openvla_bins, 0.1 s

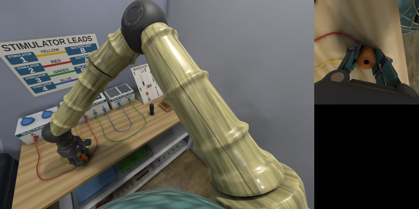R -384 278 589, 0 76 64, -4 64 -76, 40. Head -9 40. Camera 615, 0 -76 -65

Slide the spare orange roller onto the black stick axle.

128 128 128 128 128 128 74 128 128
